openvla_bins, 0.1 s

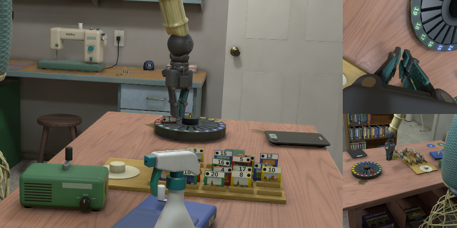R 21 -7 1854, -4 98 22, 93 -5 36, 8. Base. Camera 1271, 4 -98 -21

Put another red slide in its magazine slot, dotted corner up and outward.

132 133 106 127 155 134 20 128 128 128
